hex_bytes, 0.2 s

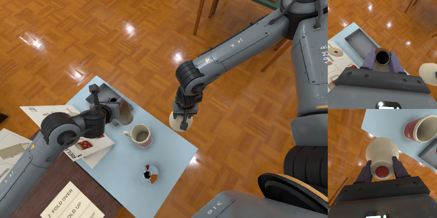R 83 662 227, 0 100 0, -100 0 -4, 56. L -207 592 264, 2 74 67, 100 0 -2, 39. Base. Camera 987, 0 93 36, 100 0 0

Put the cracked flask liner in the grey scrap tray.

80080080080080080082D8AF64699192B7F66B7B0B800800800
